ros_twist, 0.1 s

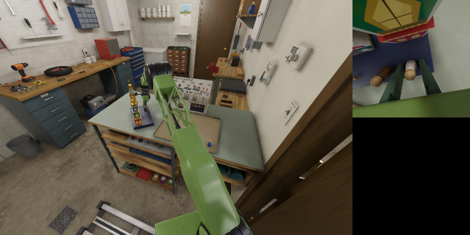R 1069 215 33, -2 18 -98, 99 11 0, 36. Base. Head -14 38. Camera 24 173 691, 77 -20 -61, -25 -97 0

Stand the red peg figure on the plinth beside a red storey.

twist: {linear: {x: -0.011, y: -0.007, z: 0.132}, angular: {x: 0.00, y: 0.00, z: 0.00}}
gripper: {position: 0.036}
cmd_vel: {linear: {x: 0.000, y: 0.000}, angular: {z: 0.00}}
head: {pan: 0.00, tilt: 0.00}
